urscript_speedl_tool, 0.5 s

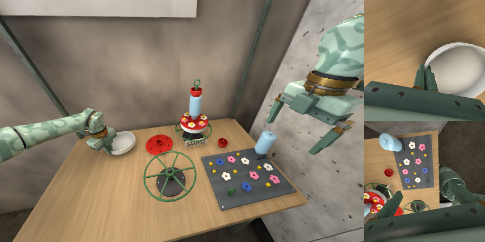R 292 224 238, 1 100 0, 32 0 -95, 110. L -371 509 398, 0 100 -1, 39 1 92, 3. Base. Head 0 38. Camera 541, 0 61 79, 100 0 0

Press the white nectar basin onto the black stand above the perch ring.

speedl(in_tool([0.000, 0.000, 0.000, 0.00, 0.00, 0.00]), a=5) # right
rq_move(0) # right
speedl(in_tool([-0.153, -0.035, -0.095, 0.00, 0.00, 0.00]), a=5) # left
rq_move(254) # left
set_base([0.000, 0.000, 0.000])
set_head([0.00, 0.00])
